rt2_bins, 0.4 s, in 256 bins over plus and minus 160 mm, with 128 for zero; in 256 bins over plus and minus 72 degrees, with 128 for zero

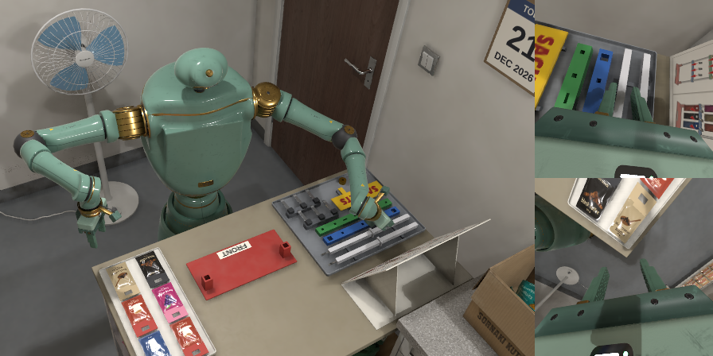R 398 -408 175, 0 1 -100, 87 -49 0, 55. L 521 566 57, -11 69 -71, 99 17 1, 26. Base. Camera 1577 -382 1543, -65 29 -70, 34 94 7

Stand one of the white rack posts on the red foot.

0 128 128 128 128 128 128 128 126 134 125 128 128 129 195 128 128 128
